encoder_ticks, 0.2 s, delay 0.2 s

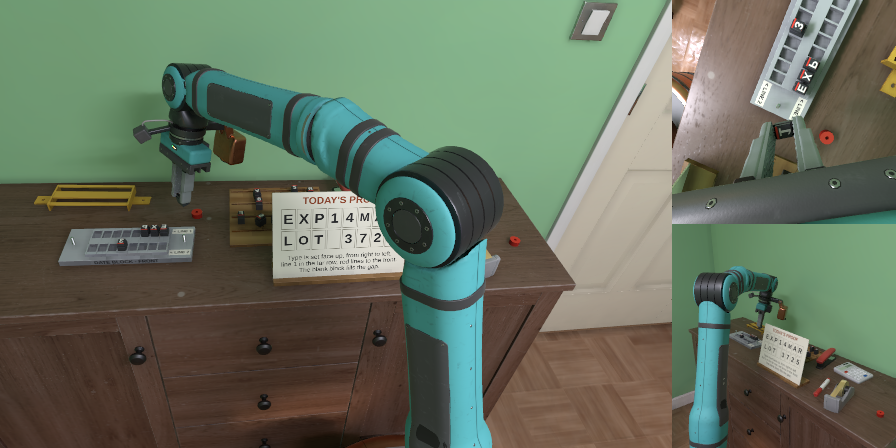R joints -42 12 89 13 80 87, 550 516 128, -18 15 -97, 73 69 -2, 21. Camera -249 284 745, 76 -9 -64, -4 -99 9
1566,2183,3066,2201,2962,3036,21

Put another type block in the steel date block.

1511,2209,3061,2231,2828,3416,0
